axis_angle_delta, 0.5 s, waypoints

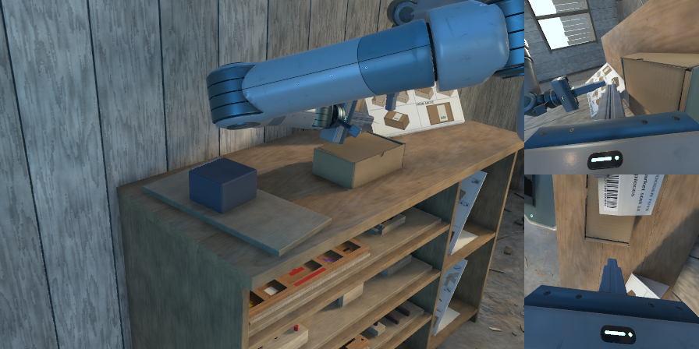R 656 -170 156, 0 0 -100, 99 15 0, 0. L 592 -15 158, 23 -93 -28, 1 30 -96, 0. Base. Camera -347 960 583, 75 -52 -41, -56 -83 3

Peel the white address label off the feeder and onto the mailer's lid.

right position: 0.0 0.0 0.0
left position: -1.0 -0.7 -0.3; rotation: -0.43 -0.38 -0.82 5.2; gripper: 0.0
base: 0.0 0.0 0.0
